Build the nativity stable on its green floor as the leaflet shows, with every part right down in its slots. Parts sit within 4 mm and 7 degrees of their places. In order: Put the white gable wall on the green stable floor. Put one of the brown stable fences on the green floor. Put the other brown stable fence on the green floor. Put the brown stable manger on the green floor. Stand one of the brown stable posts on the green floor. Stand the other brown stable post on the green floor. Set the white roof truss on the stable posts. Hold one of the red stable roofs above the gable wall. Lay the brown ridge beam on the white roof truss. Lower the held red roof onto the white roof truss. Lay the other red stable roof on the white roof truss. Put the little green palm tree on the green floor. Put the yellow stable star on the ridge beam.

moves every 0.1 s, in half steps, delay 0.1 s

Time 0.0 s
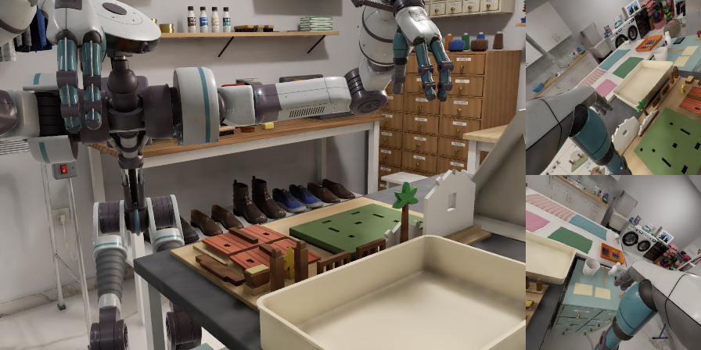C514 R443520429501600501525500403119t521486652i530630654m506630655e330512471 L580524515500600499474501597119t521514652i530370654m506370654e578535634

hold
L501502498t500497501i500503501m500504500
L502506494500498500500t500493501i500507501m500507500
L505510491500496500500t500490501i500510501m500510500
L506510490500496500500t500489500i500511500m500511500
L505510491500496500500t500490500i500510500m500511500
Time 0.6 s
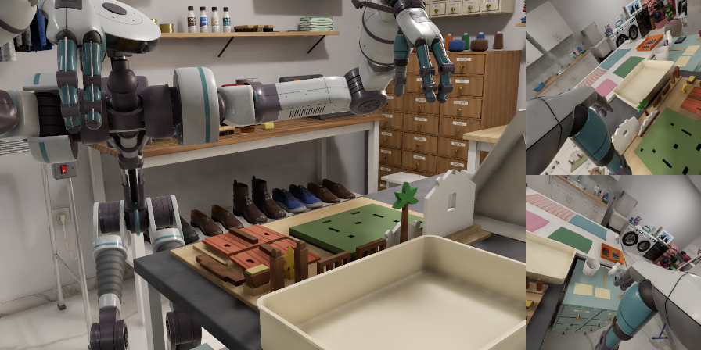C514 R443520429501600501525500403119t521486652i530630654m506630655e330512471 L581525514500600500473501596106t522505653i530380655m506378654e578534634

L505510491500496500500t500490500i500510500m500511500
L508514488498494499500t500489500i500510500m500511500
L510518485498492499500t500488500i500511500m500511500
L512524481497492500500t500488500i500511500m500511500
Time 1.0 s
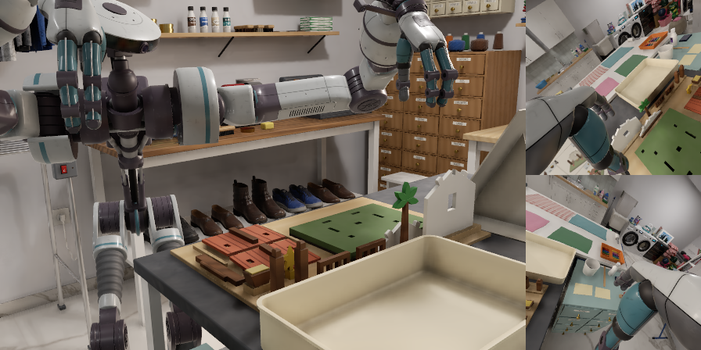C514 R443520429501600501525500403119t521486652i530630654m506630655e330512471 L582528512501600499470501595080t522492653i530392655m506392654e578534634

L513526479499490502500t500489500i500511500m500512500
L513526479498490499500t500490500i500511500m500512500
L512522481498490499500t500491500i500511500m500512500
L510524480498492499500t500491500i500511500m500511500
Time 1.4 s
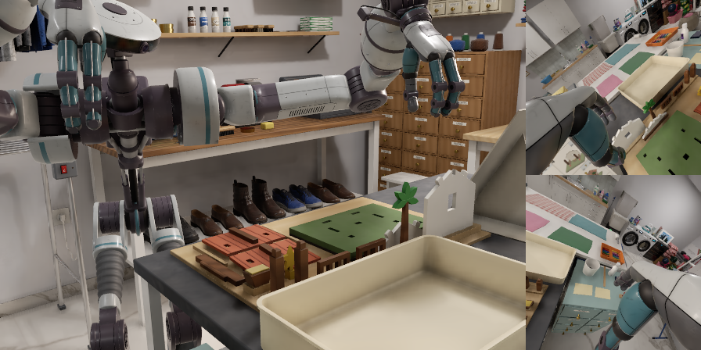C514 R443520429501600501525500403119t521486652i530630654m506630655e330512471 L585533508501600499463502593053t522479653i530406655m506406654e578533634

L513526479498490499500t500491500i500506500m500505500
L513528479498490499500t500501500i500502500m500501500
L512528481499490502500t500495499i500506499m500503499
L512528481497490500500t499500500i500502500m500502500
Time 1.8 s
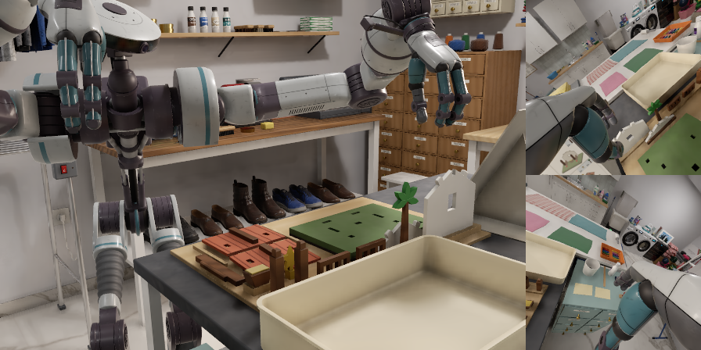C514 R443520429501600501525500403119t521486652i530630654m506630655e330512471 L587538504501600498457502590039t522473653i530414655m506413655e578530633

L513526479498490499500t500496500
L510526480498490499500t500497500i500502500m500501500
L510526482498490499500t501489498i500507498m500504499
L509528484498492499500t500501500i500499500m499500500
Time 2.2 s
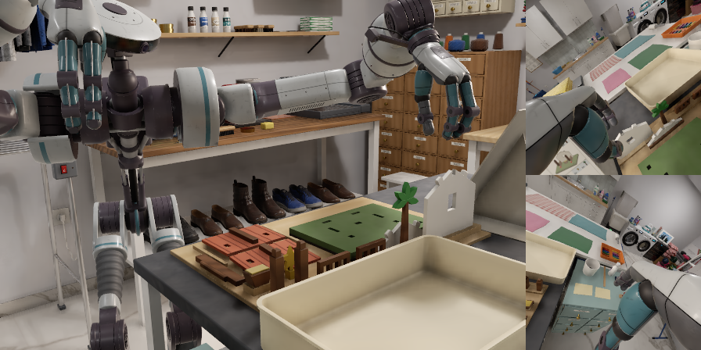C514 R443520429501600501525500403119t521486652i530630654m506630655e330512471 L590543499501600498451503587032t521469653i530417655m506416654e577527633

L510528482498492499500t500501500m500499500
L510526482498492499500
L509528484498490499500
L508524488500492500500
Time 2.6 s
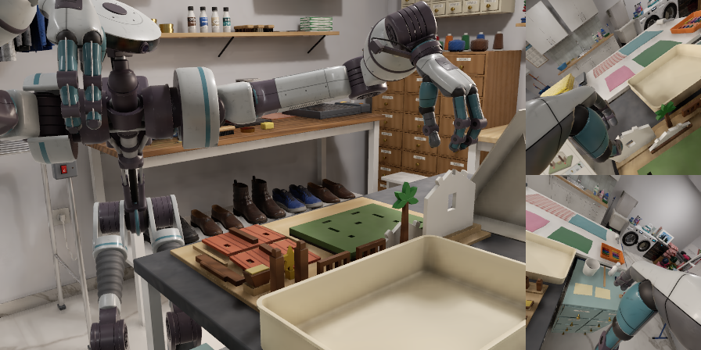C514 R443520429501600501525500403119t521486652i530630654m506630655e330512471 L592549496502600497446504584032t521468653i530416655m506416654e577524631

L505518491500494500500
L504512495498496499500
L503512497497496500500
L503514497
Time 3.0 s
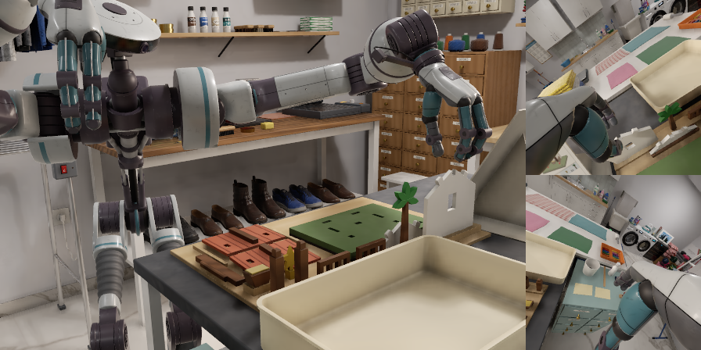C514 R443520429501600501525500403119t521486652i530630654m506630655e330512471 L593553494502600497443504582032t521468653i530416655m506416654e577524631

L501514496500496500500
L501510496
hold
hold
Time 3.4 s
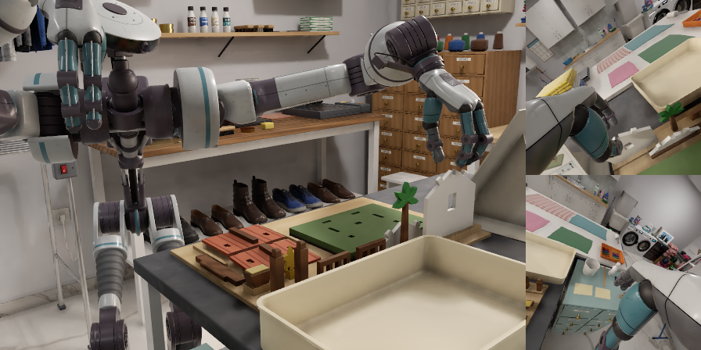C514 R443520429501600501525500403119t521486652i530630654m506630655e330512471 L593555494502600497441504580032t521468653i530416655m506416654e577523631

hold
L502516501
L501534498t500500501i500502500m500501501
L501546498t500496501i500506500m500504501
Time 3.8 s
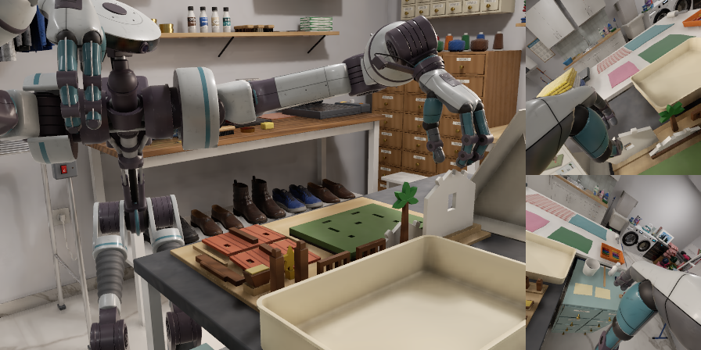C514 R443520430501600501525500403119t521486652i530630654m506630655e330512471 L593557494502600497441504581032t521468653i530416655m506416654e577525631

L501544498498500499500m500505500
L501538498t500494500i500506500m500506500
L500528500t500494500i500506500m500506500
L500516500t500494500i500506500m500505500
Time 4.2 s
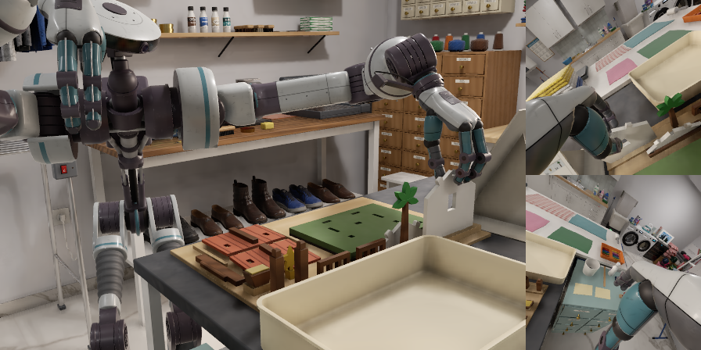C514 R443520429501600501525500403119t521486652i530630654m506630655e330512471 L594565493503600496441505580021t522463654i530422655m506421655e578531631

Lt500495500i500506500m500506500
Lt500494500i500506500m500506500
Lt500494500i500506500m500506500
Lt500494500i500506500m500506500
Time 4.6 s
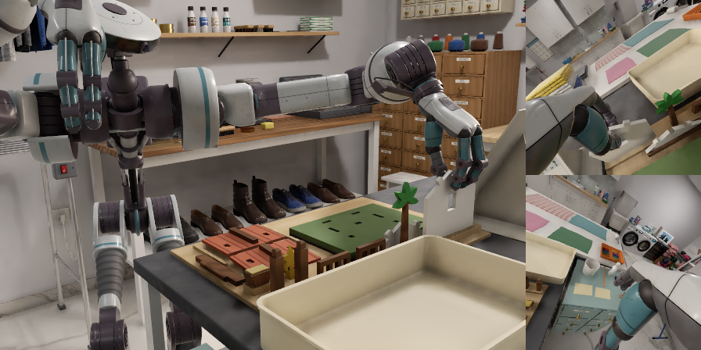C514 R443520429501600501525500403119t521486652i530630654m506630655e330512471 L594566493503600496441505580007t522457654i530430655m506428655e578531631

Lt500499499i500502499m500506499
Lt500494498i500505498m500502499
Lt501486495i500508496m500503497
Lt502478493i500512496m500504497
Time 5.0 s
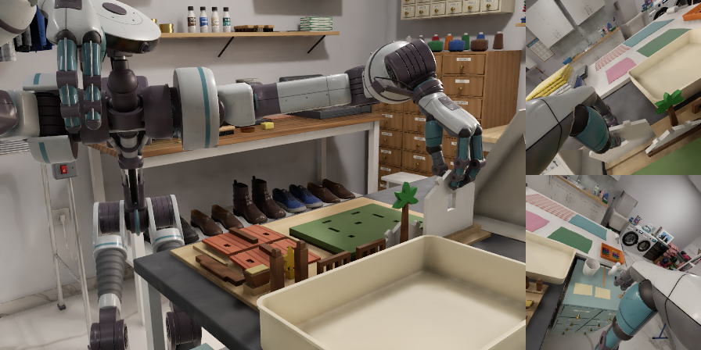C514 R443520429501600501525500403119t521486652i530630654m506630655e330512471 L594566493503600496441505580004t522457654i530432655m506432655e578531631

Lt502479493i499513495m500505497
hold
Lm501506497
hold
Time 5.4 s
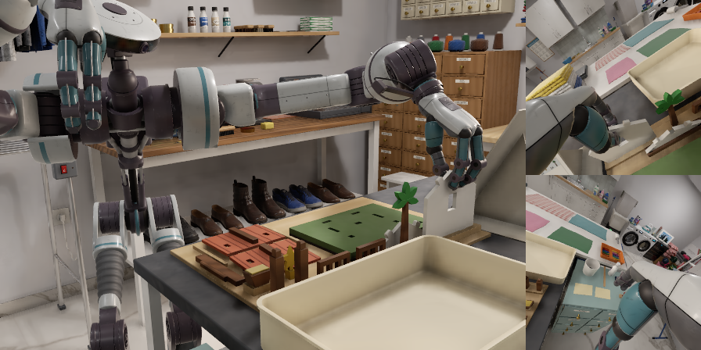C514 R443520429501600501525500403119t521486652i530630654m506630655e330512471 L594566493503600496441505580002t521455653i529432655m506431654e578531631

L500494500
L500482500
L499464502
L495450503
L478440513
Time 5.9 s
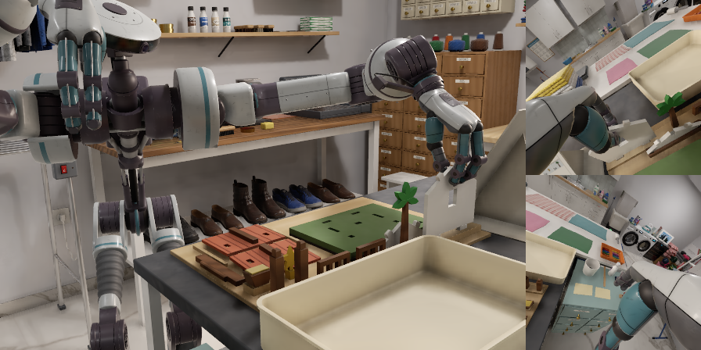C514 R443520429501600501525500403119t521486652i530630654m506630655e330512471 L594562493503600496441505580002t521455653i529432655m506431654e578528631

L451438526
L423446542
L405462550
L399478555
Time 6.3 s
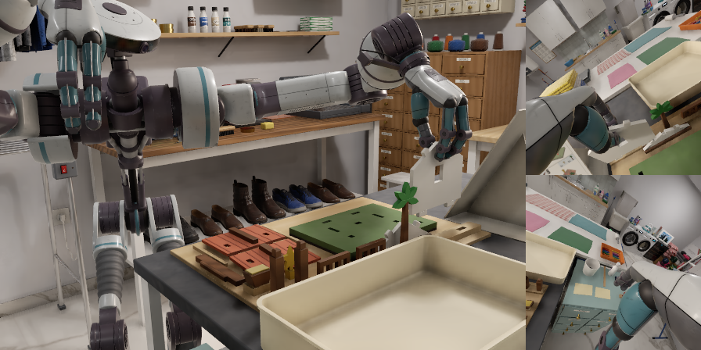C514 R443520429501600501525500403119t521486652i530630654m506630655e330512471 L583550499503600495441506580002t521455653i529432655m506431654e578536633

L396492555
L394502556
L393512555
L397524553e498548499
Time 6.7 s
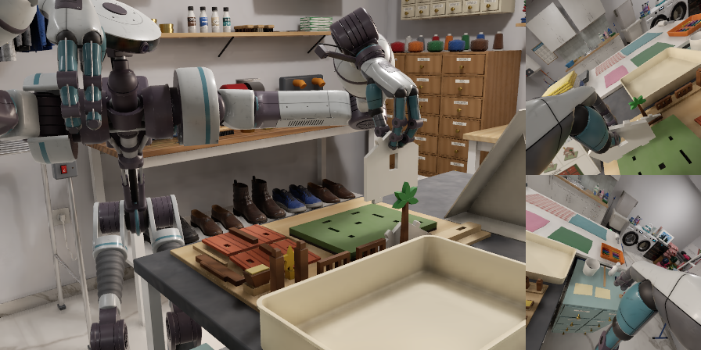C514 R443520429501600501525501403119t521486652i530630654m506630655e330512471 L562549510503600495441506580002t521455653i529432655m506431654e578552631

L405540550e496548499
L427550540
L456550523
L481538510
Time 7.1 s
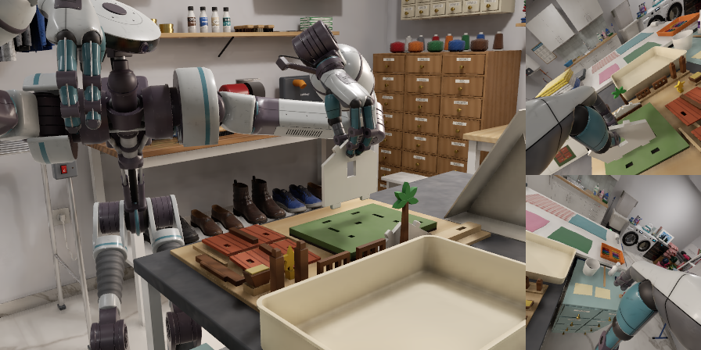C514 R443520430501600501525500403119t521486652i530630654m506630655e330512471 L545556519503600495441506580002t521455653i529432655m506431654e577563630

L492520503
hold
hold
hold
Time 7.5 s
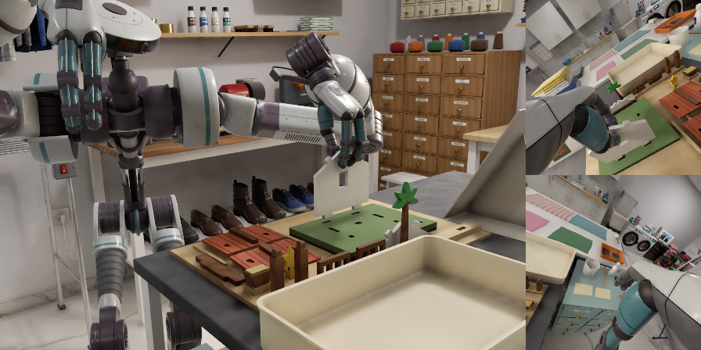C514 R443520429501600501525500403119t521486652i530630654m506630655e330512471 L544560520503600496441505580002t521455653i529432655m506431654e577565630

L501500498
L501504498499500502500
L501508498497500503500
L501512498
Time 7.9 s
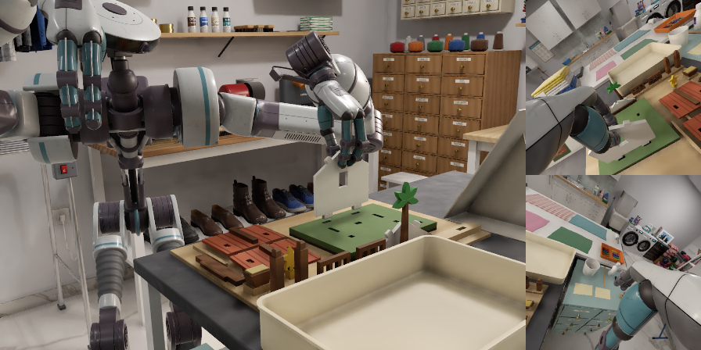C514 R443520429501600501525500403119t521486652i530630654m506630655e330512471 L544561520502600495441505580002t521455653i529432655m506431654e576567630

L501512498499500502500
L500510500
L500510500
L500510500
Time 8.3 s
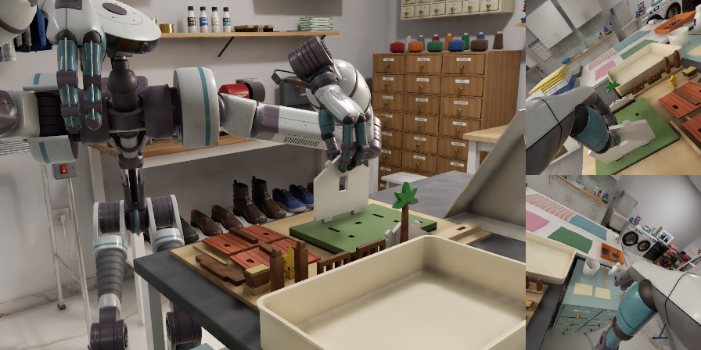C514 R443520429501600501525500403119t521486652i530630654m506630655e330512471 L544563520501600494441505580002t521455653i529432655m506431654e576570630

L500512500
L499510502
L499510502
hold
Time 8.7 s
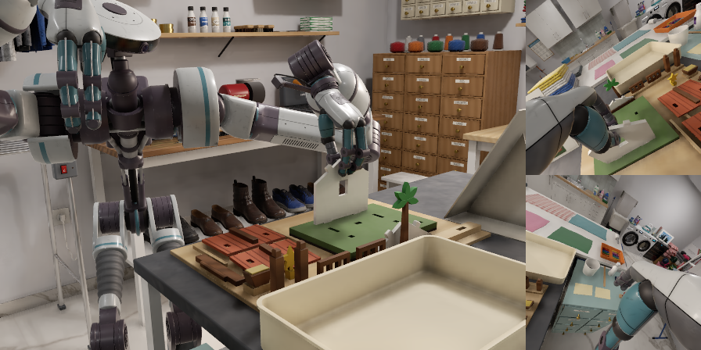C514 R443520429501600501525500403119t521486652i530630654m506630655e330512471 L544565520501600494441505580002t521455653i529432655m506431654e575573630

hold
L501504498
hold
hold
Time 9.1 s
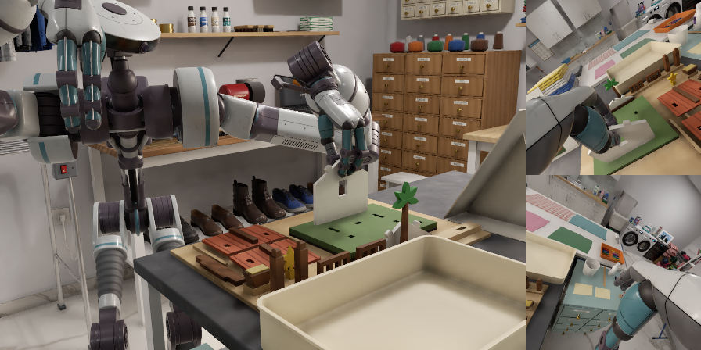C514 R443520430501600501525500403119t521486652i530630654m506630655e330512471 L544565520501600494441505580002t521455653i529432655m506431654e575573630

Rm500499500
Ri497500500m500482500
Ri494500500m500450485
Ri493500499m502433457
Ri494500499m503445442
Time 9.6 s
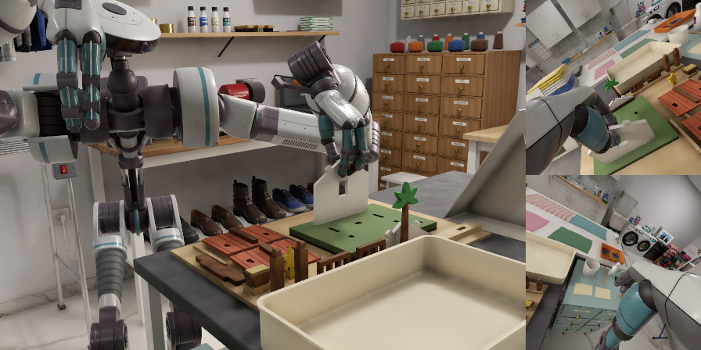C514 R443520430501600501525500403105t521486652i526629653m505595648e330512471 L544565520501600494441505580002t521455653i529432655m506431654e575573630

Rm503473454
hold
hold
Rm500500498
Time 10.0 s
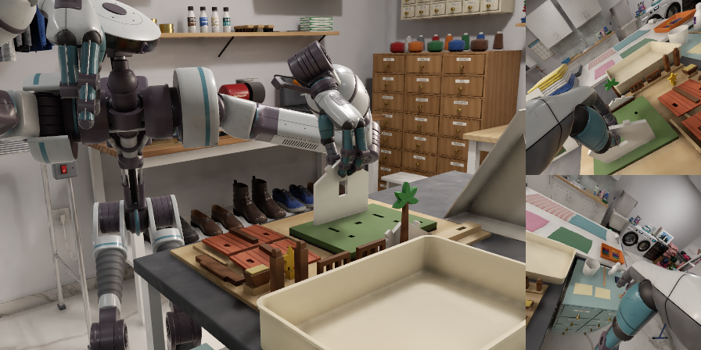C514 R443520430501600501525500403085t521486652i521629653m509554594e330512471 L544565520501600494441505580002t521455653i529432655m506431654e575573630

Rm500500499
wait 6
R511506502t500501500i500492502 L500502500t502484495i500511496m500504499
R523512504500498500500t500505501i500488502 Lt501494498i500504498m500502499
R534520506500496500500t500508502i500486502 Lt500501500i500499500m500499500
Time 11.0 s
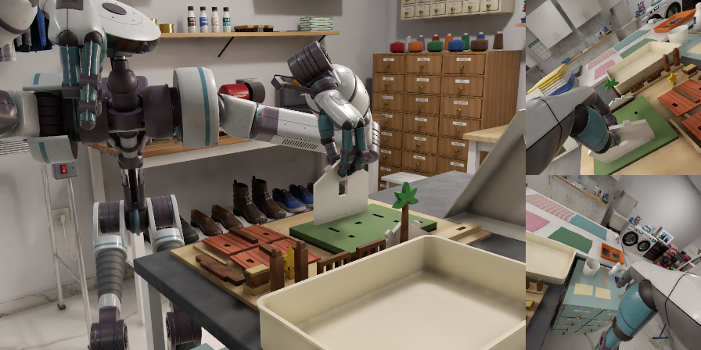C514 R445521430501600501526500403080t522488652i521622654m509554593e332512470 L544565520501600494441505580003t521455653i529432655m506431655e575573630

R542524507500496500500t500510501i500488500 L501500498
R550528510500496500500t500511501i500489500 Li500499500m500499500
R556532512498496499500t500511500i500489500e536504492 L500498500t500501500i500499500m500499500
R560534513497494500500t500510500i500489500 L500490500t500502500i500498500m500497500
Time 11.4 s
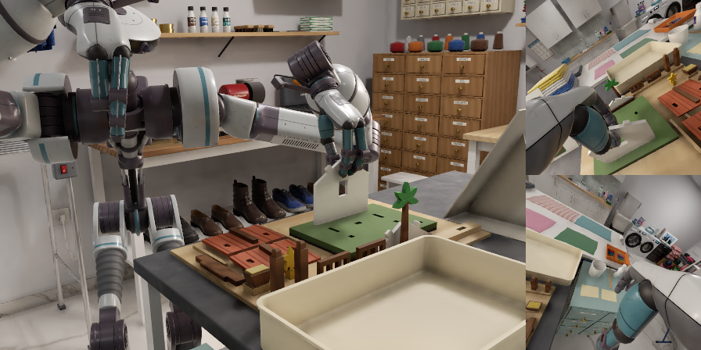C514 R454526432501600501528500404059t522501654i521607655m509554593e338514469 L544565520501600495441505580007t521457654i529430655m506429655e575572630

R562536514497494500500t500510500i500489500 L499476502t500506500i500492500m500493500
R563536513498494499500t500510500i500489500 L500462503t500509500i500490500m500491500
R563538513498494499500t500510500i501489500 L503454505t500506500
R563538513498494499500t500509499i501489500 L515448516502504501500
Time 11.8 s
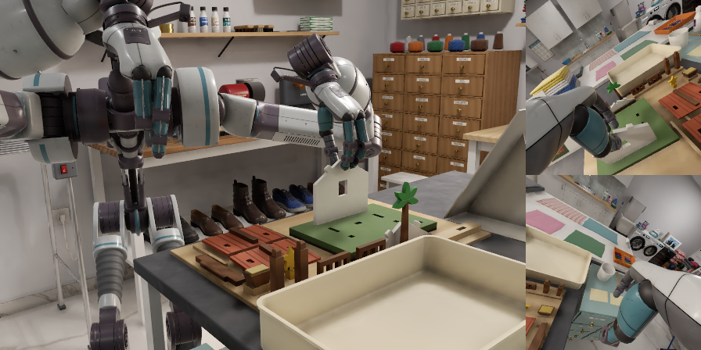C514 R467534434501600499532499405041t522513654i522594655m509554593e347516467 L544559520501600495441505580023t521464654i529421655m506421654e577566630

R562538514498494499500t500509499i501489500e545512494 L529444531502510501500
R563536513498494499500t500510500i501489500e546510496 L550448552502514501500i501500500e489540512
R565536514500494500500t500511500i501493500e548510497 L567456567502516501500e485544535
R563538516500494500500t500510500i501495500e548516497 L576466575502516501500e482536548
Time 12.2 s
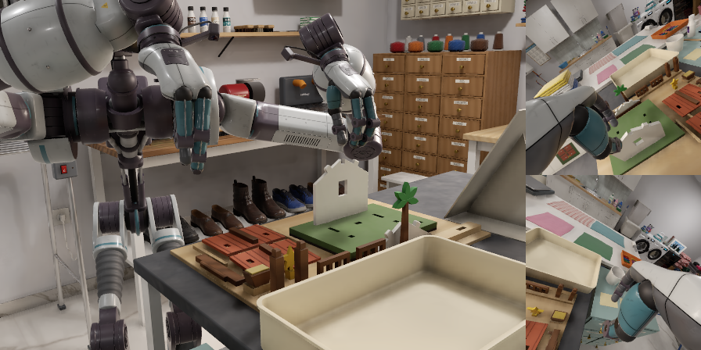C514 R479541437501600499536499407023t522524653i523581655m509554593e357519466 L552548529500600495448504585025t521465654i530420655m506420655e575571632

R562536514498494499500t500510500i501496500e548516497 L577472576502516501500e480526557
R560538513t500510500i500497500e547516498 L579476577503516500500e480518557
R562538512498496499500t500501500i500497500e548516500 L579478577504516498500e482510554
R563540513498494499500t500508498i501489497m500500497e550518501 L579482577503516500500e482508551
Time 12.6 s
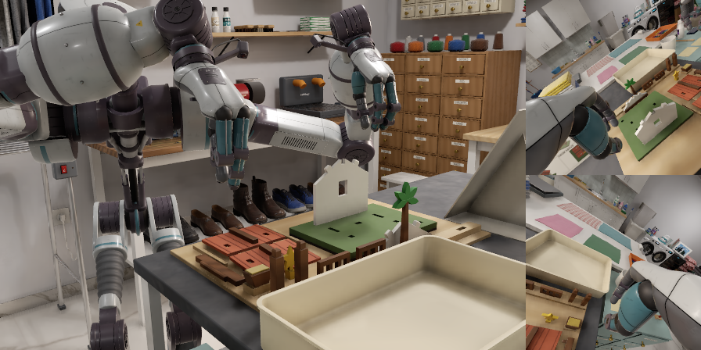C514 R492549440501600499539498408010t522535653i524577655m509554593e367522465 L568543545499600496458504591025t521465654i530420655m506420655e571576643

R563538513498494499500t500501500i499500500m499500500e548518503 L581484577503516500500e482500554
R560538513498494499500t500504500i500502500m500500501e548518503 L581486577503516500500e481492558
R560540513498494499500t500498500i499505501m500500502e550520504 L580488579504516498500e483490552
R562540512498494499500t500507498i501494498m500500498e550520507 L579490577501516498500e482486554
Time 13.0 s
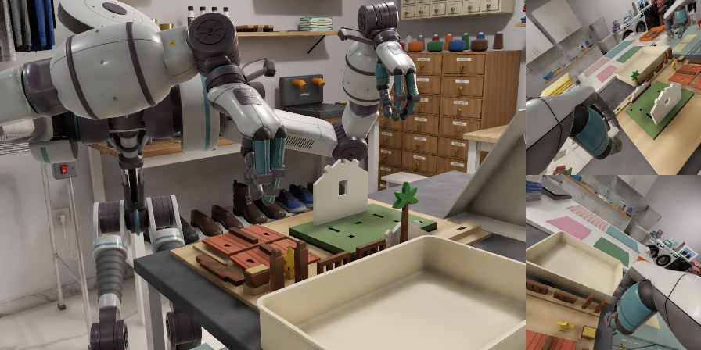C514 R505556442501600498543498410007t522537653i524576654m508554593e377525466 L584540560499600497469502595025t521465654i530420655m506420655e567576654

R562542512498494499500t500500501i500501500m500500499e550520507 L579492577501516498500e483484549
R560540513498494499500t500502500i500499500e549518508 L580494579503516500500e485476548
R560540513498494499500t500505499i500497499m500500498 L580498579503516500500e485470548
R556542512498494499500t500500501i500503501m500500501 L577502576503516500500e484472545
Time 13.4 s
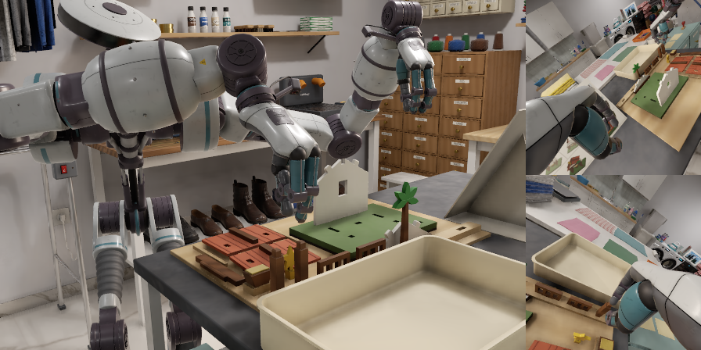C514 R517565445502600498547497412003t522540652i524574654m508554592e388529468 L600539576498600498480501598025t521465654i530420655m506420655e564572664

R553542512498494499500t500499501 L571506571501514498500e486470541
R546538508498496499500 L554512553501512498500e488478532
R537534506498496499500 L535516533503508497500
R527530505t500499500 L517512515
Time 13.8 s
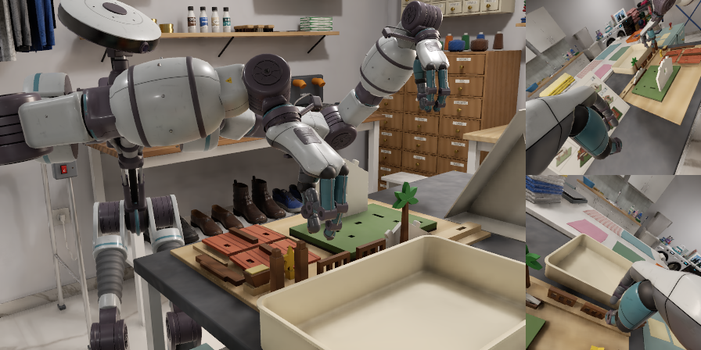C514 R527573447502600497550497413005t522540653i524577655m508554593e396533470 L612541588499600499489501599025t521465654i530420655m506420655e561568670

R519524503498498499500 L505504504501500498500
R511514502
Ri499500500
L500500500
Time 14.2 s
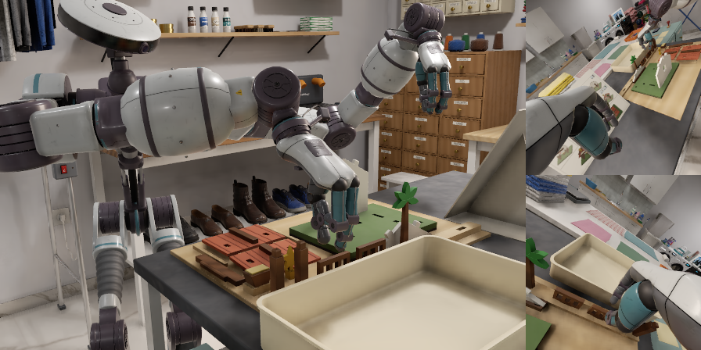C514 R529576447502600497550496414006t521539653i524577655m508554593e398535470 L612542588499600500489500599025t521465654i530420655m506420655e561568670

hold
hold
R500510500
R502522501503502500500
R503532500503504500500
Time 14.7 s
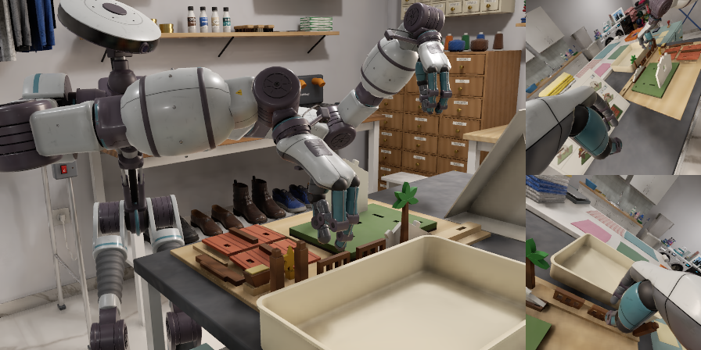C514 R529577447503600497550496414006t521539653i523577655m508554593e398536470 L612542588499600500489500599025t521465654i530420655m506420655e561568670

R503532500503504500500t500502500i500499500
R503528500t500505500i501495500e504508501
R500520500t500505500
R500510500t500505500i501495500
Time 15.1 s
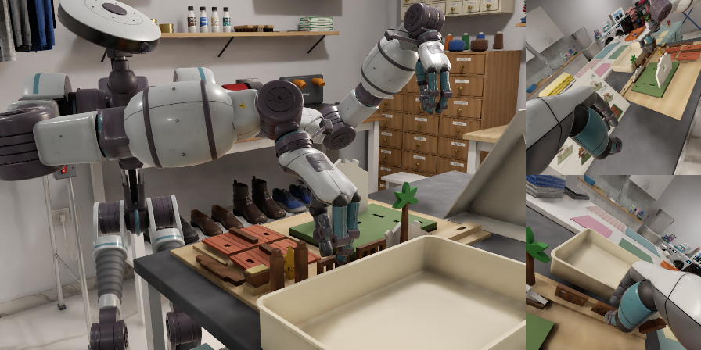C514 R530583448502600498548497413002t522542653i524575655m508554593e399539470 L613542588499600500489500599025t521465654i530420655m506420655e561568671

Rt500505500i501495500
Rt500504500i500495500
Rt499500500i500498500
Rt500505498i500495498m500500499
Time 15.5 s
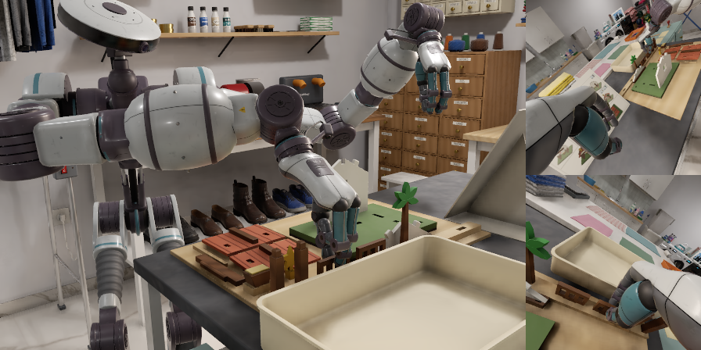C514 R530584448503600498548497413000t522545654i524571656m508554593e399539470 L612542588499600500489500599025t521465654i530420655m506420655e561568671

Rt501510496i502490496m500499496
Rt502515495i502487495
Rm500500496
Rm500500496
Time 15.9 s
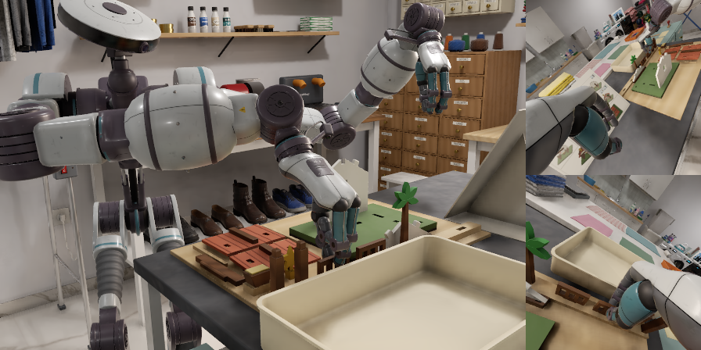C514 R530584448503600498548497413000t521546653i524569655m508554589e399539470 L612542588499600500489500599025t521465654i530420655m506420655e561568671

R500494500m500500496
R500484500m500500496
R500472500
R499464502500498500500m500500496
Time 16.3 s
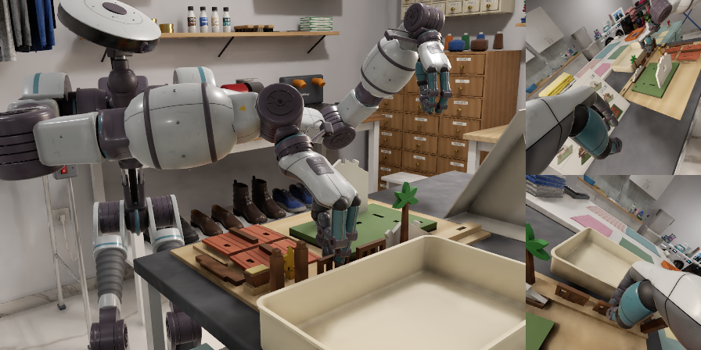C514 R530582448503600498548497413000t521547653i524569655m509554584e399538471 L612542588499600500489500599025t521465654i530420655m506420655e561568671

R501464508500490500500
R503472521500480500500m500500496
R505482534500470500500
R506488542500464500500m500501498e484498494
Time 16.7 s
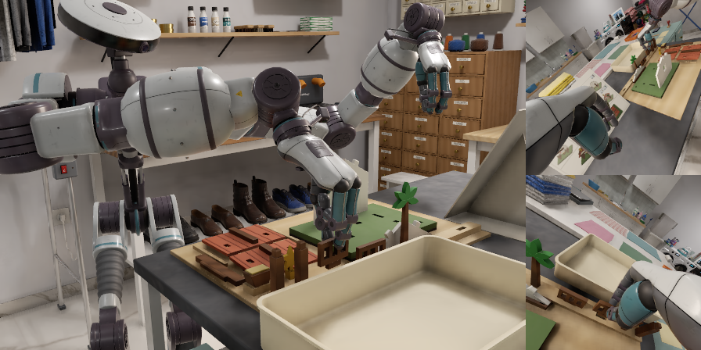C514 R530575450503600498556497417000t521547653i524569655m509554580e397536470 L612542588499600500489500599025t521465654i530420655m506420655e561568671

R506490548500462500500e484500494
R506492551500462500500e481504494
R506494551501460498500e488510495
R507496549501460498500e486512495
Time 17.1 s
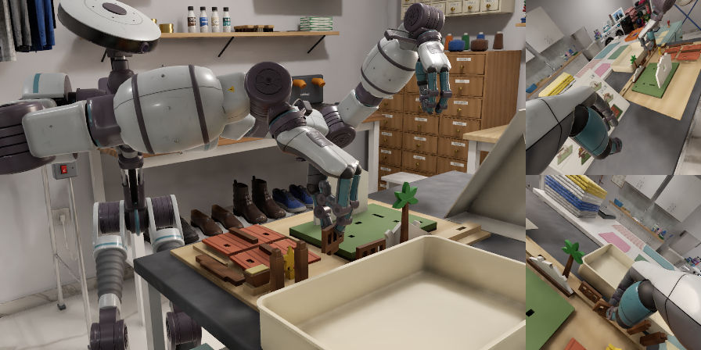C514 R531574460503600498576496435000t521547653i524569655m509555579e394537469 L612542588499600500489500599025t521465654i530420655m506420655e561568670

R507496549501460498500
R507500549501462498500
R507498549503462500500
R508498552502462501500
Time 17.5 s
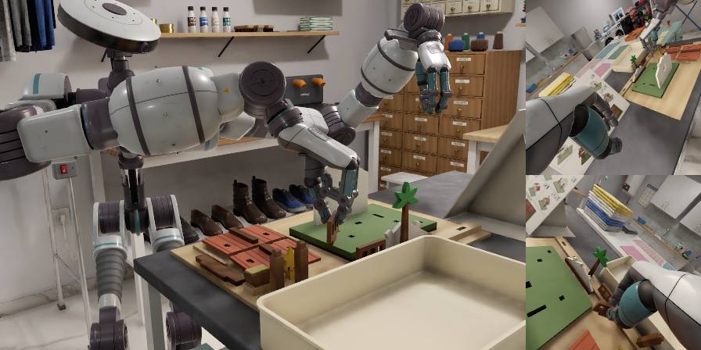C514 R533573470504600499591495458000t521547653i524569655m509555579e393539468 L612542588499600500489500599025t521465654i530420655m506420655e561568670

R509500550500460500500
R509502550500460500500
R507502549503462500500e506514502
R507502549503462500500
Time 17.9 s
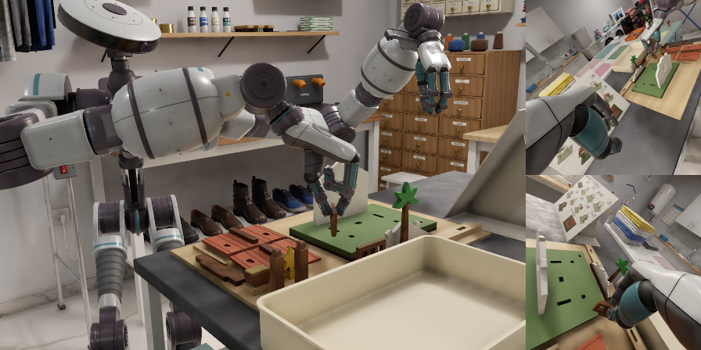C514 R534573480504600499599496484000t521547653i524569655m509555579e394542469 L612542588499600500489500599025t521465654i530420655m506420655e561568670

R506504548503462500500
R507506549500460500500
R507506549500462500500
R507508549500462500500e525508508
